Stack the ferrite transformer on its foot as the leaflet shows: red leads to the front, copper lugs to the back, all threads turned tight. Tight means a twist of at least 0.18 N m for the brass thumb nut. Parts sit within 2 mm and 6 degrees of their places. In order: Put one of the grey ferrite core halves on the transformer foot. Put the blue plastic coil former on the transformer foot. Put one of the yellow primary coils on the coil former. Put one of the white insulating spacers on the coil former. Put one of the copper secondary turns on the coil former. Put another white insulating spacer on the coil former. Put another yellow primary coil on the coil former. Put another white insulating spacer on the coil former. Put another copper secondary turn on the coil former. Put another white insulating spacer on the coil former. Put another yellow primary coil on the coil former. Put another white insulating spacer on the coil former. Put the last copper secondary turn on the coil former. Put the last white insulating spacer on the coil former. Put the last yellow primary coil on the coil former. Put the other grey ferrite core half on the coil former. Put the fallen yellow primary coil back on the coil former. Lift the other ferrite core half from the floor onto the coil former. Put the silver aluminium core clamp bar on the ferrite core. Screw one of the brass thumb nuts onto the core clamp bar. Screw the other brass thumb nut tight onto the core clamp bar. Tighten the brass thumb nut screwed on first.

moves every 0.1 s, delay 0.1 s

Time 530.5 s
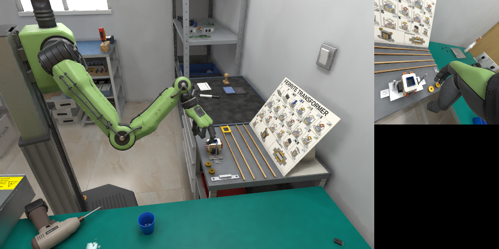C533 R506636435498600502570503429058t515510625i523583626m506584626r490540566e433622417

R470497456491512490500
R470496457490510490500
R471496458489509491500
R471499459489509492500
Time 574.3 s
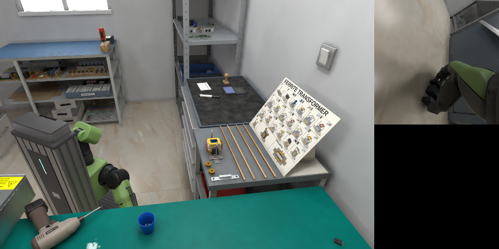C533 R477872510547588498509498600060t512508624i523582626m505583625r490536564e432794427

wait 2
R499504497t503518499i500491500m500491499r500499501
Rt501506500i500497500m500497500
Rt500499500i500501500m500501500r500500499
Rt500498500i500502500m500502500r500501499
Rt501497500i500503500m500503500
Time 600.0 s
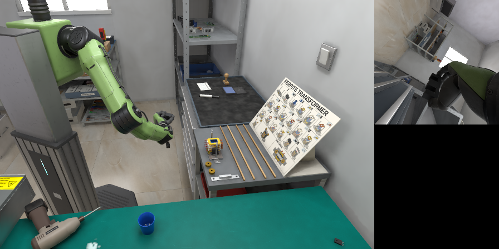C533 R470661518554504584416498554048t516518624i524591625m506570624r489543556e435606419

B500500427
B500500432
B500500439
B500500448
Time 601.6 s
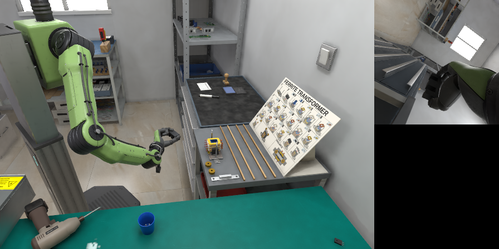C533 R479659478577506564436496577048t516518624i524591625m506570624r489543556e419604397

R520489503499498505500
R520490503499500504500
R521493504500502503500
R521496504500503501500
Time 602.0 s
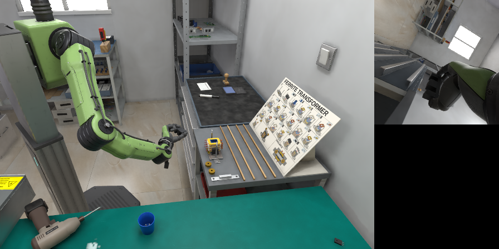C533 R488655479574512566435493575048t515518624i525591625m506570625r489543556e425601398

R521498505500504500500
R522499505500506500500
R522500505500507500500
R521500505500507500500
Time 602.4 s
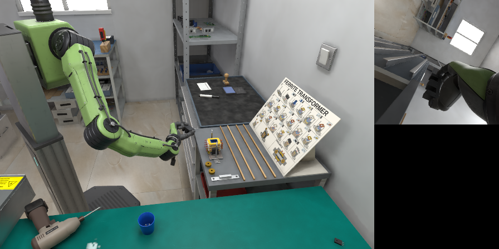C533 R498654481579512560440492580048t515518624i525591625m506570625r489543556e428604401

R521500505500508500500
R521501505500508500500
R518503504500508500500t504531491m502501500
R514505503500508500500
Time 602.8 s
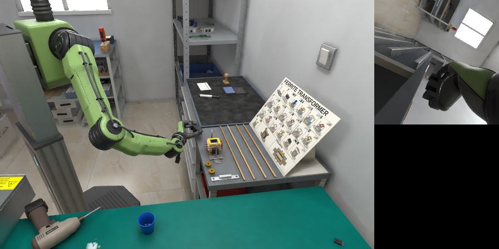C533 R507654483585512551449492586048t515518624i525591625m506570625r489543556e429608405

R509505503500506500500
R505504502500504500500
R503504501
hold
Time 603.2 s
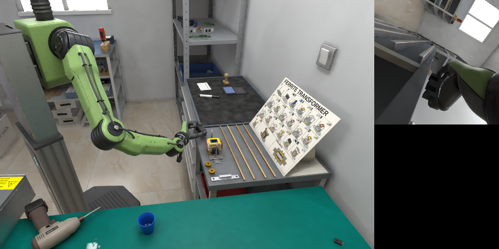C533 R511657483589512544457492590048t516518624i525590625m506570624r489543556e428611408

hold
hold
R500499500
hold
hold
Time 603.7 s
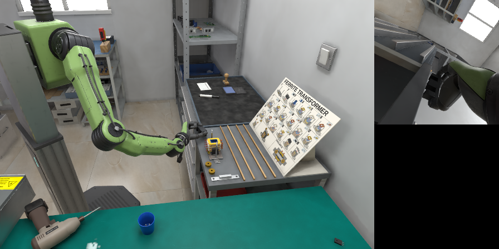C533 R512657483589512544457492590048t516518624i525590625m506570624r489543556e428611408

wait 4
R500500500500500499500
R500501500
R499502500501501499500
R499503501
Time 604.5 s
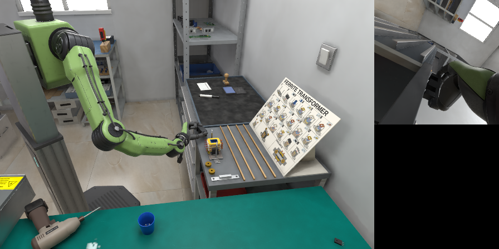C533 R512657483589512544457493590048t516518624i525590625m506570624r489543556e428611408

R500503501501502500500
R500503500
R499502500
hold
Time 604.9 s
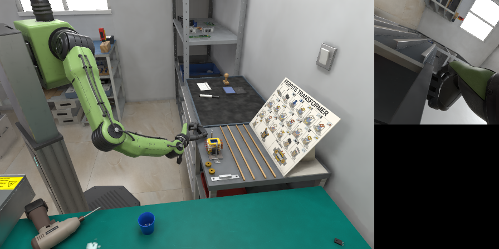C533 R512659483590511543458491590048t516518624i525590625m506570624r489543556e427613409

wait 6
Rt501516497i497484499m501501500
Rt499500500i500499500m500501500
Rt500498500i500501500m500502500
Rt500497500i500502500m500503500
Rt500497499i500503500m500505500
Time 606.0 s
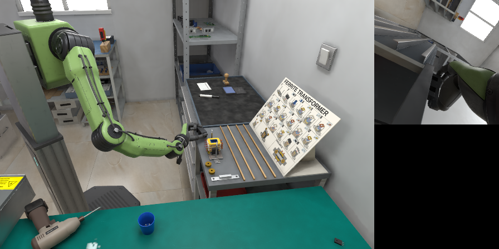C533 R511659483590511543458491590052t516515624i525593625m506571624r489543556e427613409

Rt500490500i499507500m500514501r500499502
Rt500483500i499509500m500526500r500498506
Rt500486501i499506500m500526500r501497507
Ri499503500m500511500r501498506
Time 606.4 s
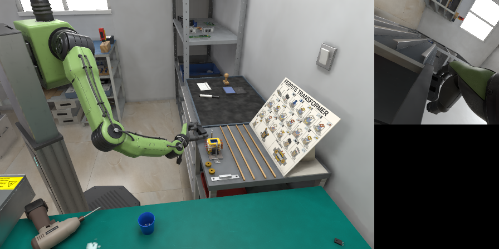C533 R512659483590511542458491590080t516502624i524602625m506592625r489541560e427613409

Ri500499500m500499500r500499504
Rt499500500i500497500
Ri500495500r500500502
Ri500495500
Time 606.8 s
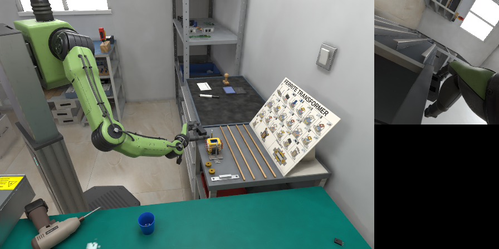C533 R512659483590511542458491590085t515498624i524599625m506595625r490540565e427613409

Ri500496500
hold
R500496499499499500500
R500488499499496500500
R500479499500493500500
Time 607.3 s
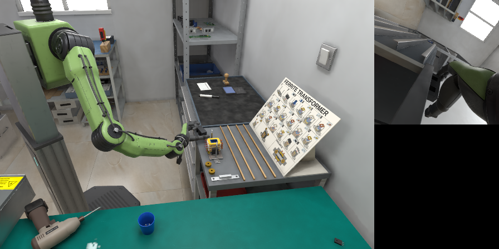C533 R512658483589511544457492590082t515498624i524595625m506595625r490540566e428611408

R501471500500489501500
R498471509498491504500
R494478523496497509500
R492486524496501510500
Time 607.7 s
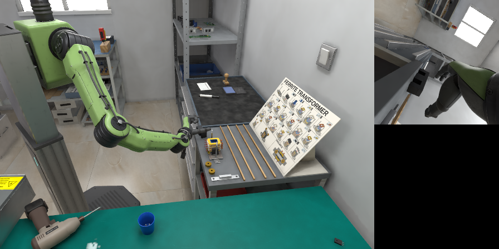C533 R511647486583516554447492584082t515498624i524595625m506595625r490540566e435601402

R495493513
R498498503
hold
hold
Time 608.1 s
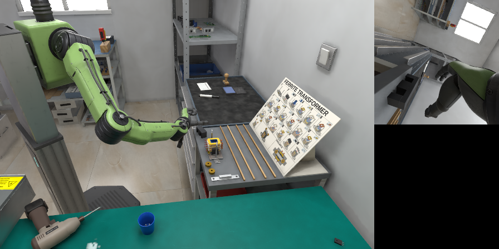C533 R509644491582523552449490585082t515498624i524595625m506595625r490540566e436599402

hold
hold
hold
hold
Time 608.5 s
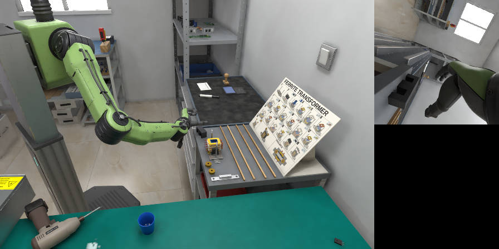C533 R509645491582523552448490585082t515498624i524595625m506595625r490540566e436599402

hold
R500500500
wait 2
R510496504500505504500t500509500i500491500m500491500
R520492507499510508500t500513500i500487500m500487500
R523490511499515510500t500512500i500488500m500488500
R521491512500520512500t500511500i500488500m500488500
